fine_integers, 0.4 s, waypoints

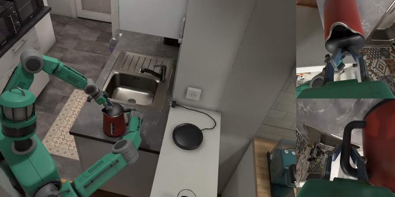R 707 49 130, 39 59 -71, -83 55 0, 24. L 591 125 224, 44 -30 -85, 56 83 0, 23. Base. Camera -28 -841 1480, 49 50 -72, 75 -65 5
70652,4859,13048,-11375,21239,4705,2390,59072,12455,22362,7558,24857,-2166,2254,0,0,0

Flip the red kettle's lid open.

70724,4848,13023,-11281,21240,4714,79,59840,11981,24085,7715,25404,-1968,0,44,-35,1
